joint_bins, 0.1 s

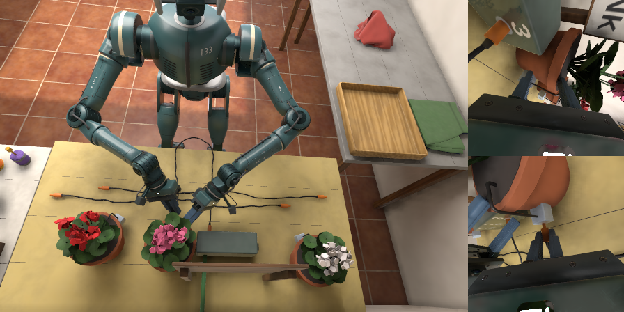R joints 62 26 -67 89 -127 59 -113, 589 -19 52, 49 43 -76, -1 -87 -49, 13. L joints 79 33 -92 86 57 -21 116, 638 27 103, 63 -62 -46, 32 -33 89, 50. Torso joints 326. Base. Camera 833 79 966, -46 11 -88, 0 99 12

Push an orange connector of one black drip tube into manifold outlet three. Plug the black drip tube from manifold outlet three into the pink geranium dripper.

128 128 128 128 128 128 128 1 126 127 128 126 127 129 128 117 128 128 128 128
